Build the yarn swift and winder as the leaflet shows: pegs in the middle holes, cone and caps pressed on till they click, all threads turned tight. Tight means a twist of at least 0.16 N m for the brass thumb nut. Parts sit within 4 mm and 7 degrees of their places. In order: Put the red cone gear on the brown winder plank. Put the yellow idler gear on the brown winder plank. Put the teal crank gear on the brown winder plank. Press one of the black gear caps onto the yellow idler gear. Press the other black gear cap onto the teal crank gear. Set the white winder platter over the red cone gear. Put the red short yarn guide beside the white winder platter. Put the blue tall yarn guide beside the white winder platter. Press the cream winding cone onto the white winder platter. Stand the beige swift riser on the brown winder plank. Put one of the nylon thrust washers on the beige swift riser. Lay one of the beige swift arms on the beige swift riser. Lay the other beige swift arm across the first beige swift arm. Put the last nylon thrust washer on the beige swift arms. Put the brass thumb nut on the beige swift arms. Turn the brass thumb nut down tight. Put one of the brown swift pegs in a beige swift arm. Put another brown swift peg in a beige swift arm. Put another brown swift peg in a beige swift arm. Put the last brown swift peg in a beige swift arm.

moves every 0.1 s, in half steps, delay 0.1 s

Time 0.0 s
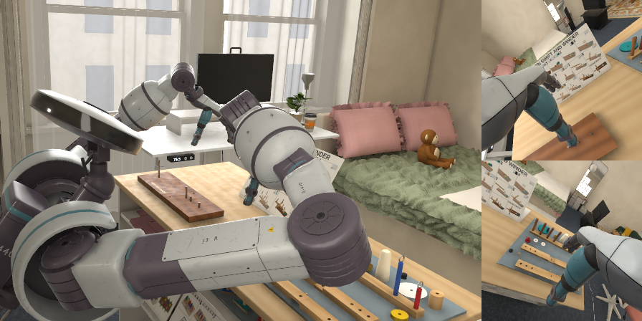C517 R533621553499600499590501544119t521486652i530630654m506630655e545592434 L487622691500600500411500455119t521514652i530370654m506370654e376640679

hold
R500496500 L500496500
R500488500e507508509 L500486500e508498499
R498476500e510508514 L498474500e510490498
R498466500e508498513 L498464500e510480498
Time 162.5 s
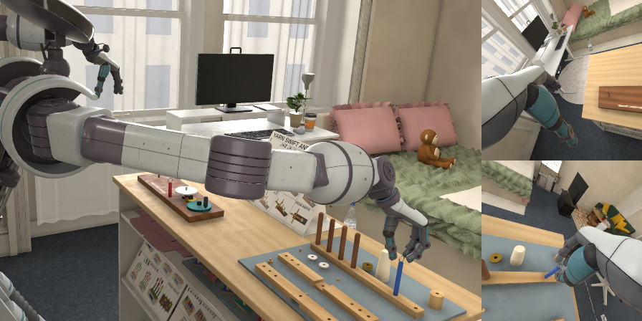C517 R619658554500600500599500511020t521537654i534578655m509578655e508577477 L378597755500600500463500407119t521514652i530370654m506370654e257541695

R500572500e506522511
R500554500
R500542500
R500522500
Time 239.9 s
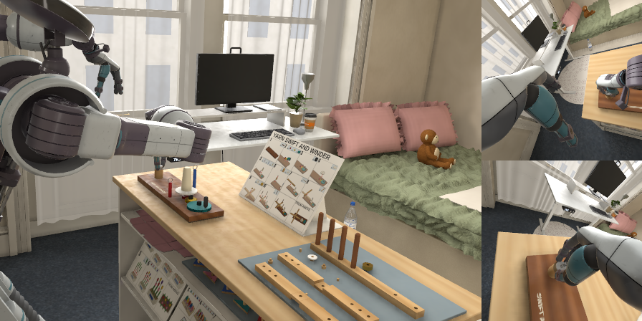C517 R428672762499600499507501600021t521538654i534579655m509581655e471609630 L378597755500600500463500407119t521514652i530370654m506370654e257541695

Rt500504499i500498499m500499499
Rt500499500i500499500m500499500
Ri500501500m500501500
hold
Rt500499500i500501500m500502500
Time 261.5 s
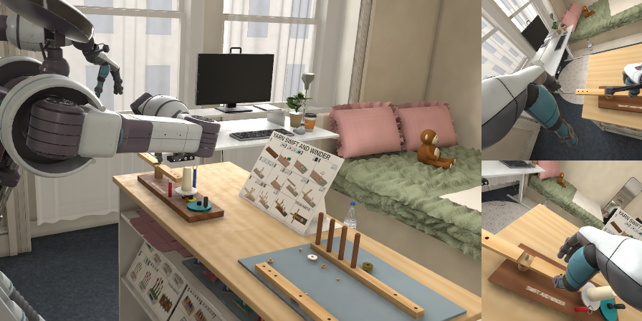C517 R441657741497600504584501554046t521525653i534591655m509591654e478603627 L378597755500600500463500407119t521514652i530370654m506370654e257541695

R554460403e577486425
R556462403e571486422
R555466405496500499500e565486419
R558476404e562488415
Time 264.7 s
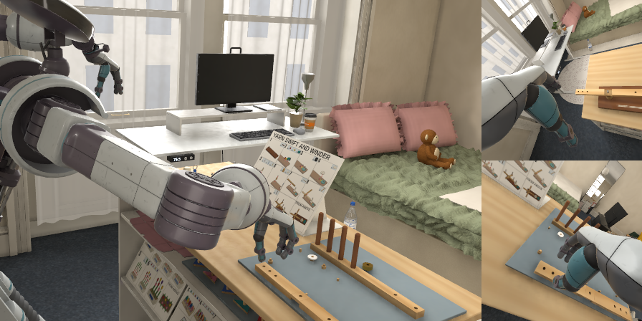C517 R538674575499600500585501552046t521525653i534591655m509591654e490591454 L378597755500600500463500407119t521514652i530370654m506370654e257541695

R533526442
R519524467
R510518485
hold
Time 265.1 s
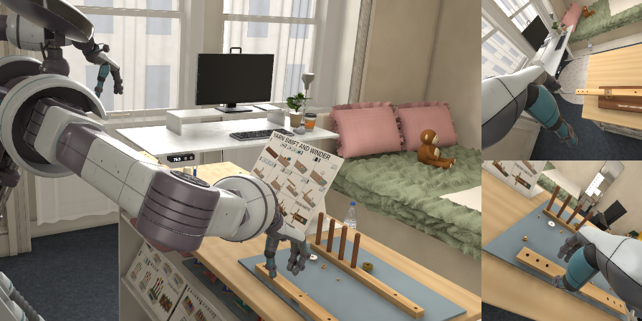C517 R544679565499600500585500552046t521525653i534591655m509591654e484588447 L378597755500600500463500407119t521514652i530370654m506370654e257541695

R500504500
hold
hold
hold
R500504500
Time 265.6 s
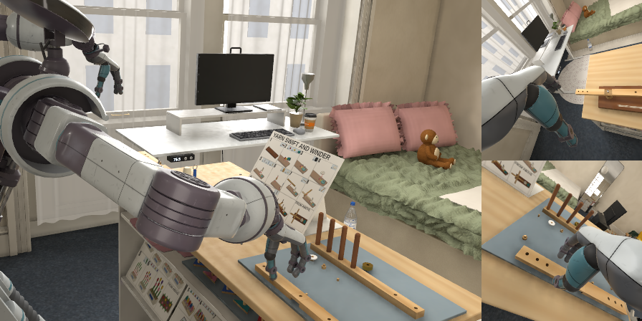C517 R544680564499600500585500552046t521525653i534591655m509591654e484589447 L378597755500600500463500407119t521514652i530370654m506370654e257541695

R498510500
R496520499
R498528500
R500528500e509498507
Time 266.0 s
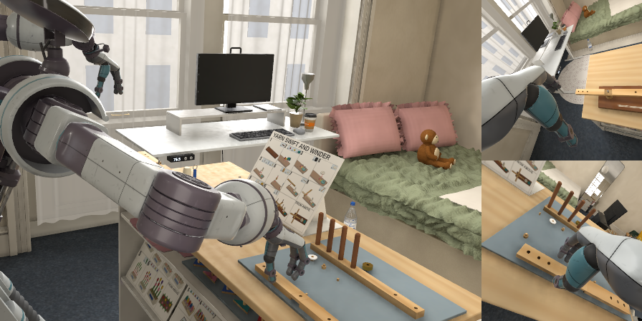C517 R544683564499600500585501552046t521525653i534591655m509591654e484589448 L378597755500600500463500407119t521514652i530370654m506370654e257541695

R500522500e507500507
R500512500
hold
hold
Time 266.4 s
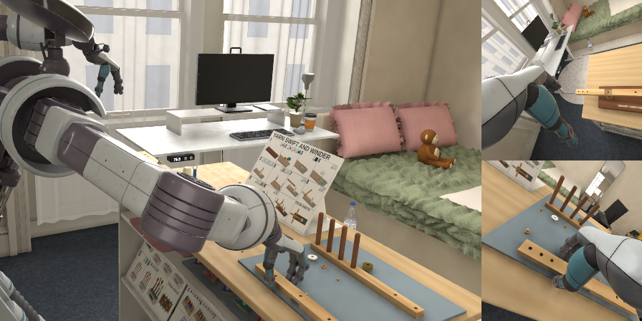C517 R544687564499600500585500552046t521525653i534591655m509591654e485590449 L378597755500600500463500407119t521514652i530370654m506370654e257541695

Rt500502500i500498500m500499500
Rt500505500i500494500m500495500
hold
Rt500504500i500494500m500495500
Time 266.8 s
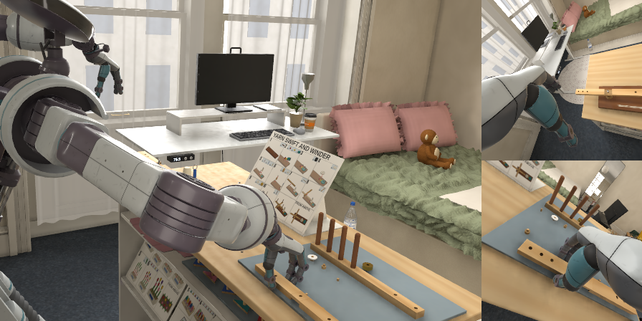C517 R544687564499600500585500552040t521528653i534588655m509588654e485590449 L378597755500600500463500407119t521514652i530370654m506370654e257541695

Rt500503500i500494499m500495500
R500502500t500503500i500498499m500495500
Rt500499500i500499500m501500500
Rt501509498i499495499m500497498
Rt502520495i498490498m499492497
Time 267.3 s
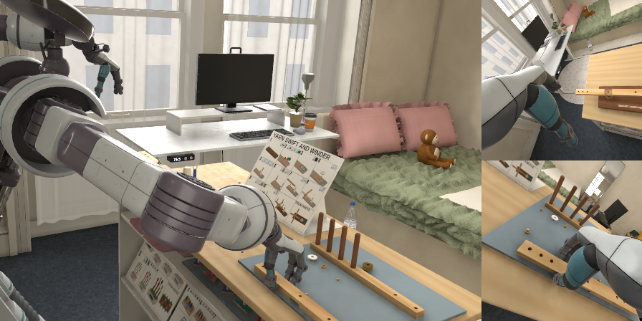C517 R544687564499600500585500552034t521530653i534584654m509584655e485590449 L378597755500600500463500407119t521514652i530370654m506370654e257541695

Rt503526493i498486497m499488496
Ri498486496
Rt503525493i499485496m499487496
hold
hold
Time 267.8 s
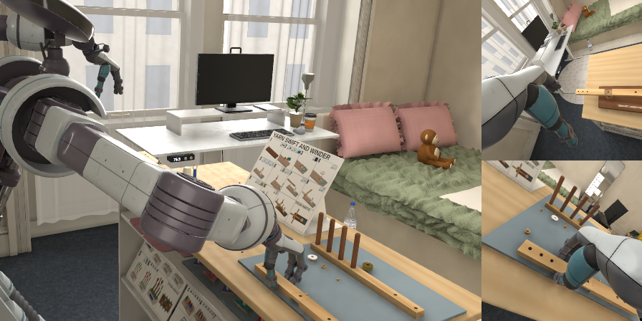C517 R544687564500600500585500552030t521532653i534583655m509583654e485590449 L378597755500600500463500407119t521514652i530370654m506370654e257541695

R500494500i498486496
R498488500
R495474507500498500500
R487462520500494500500
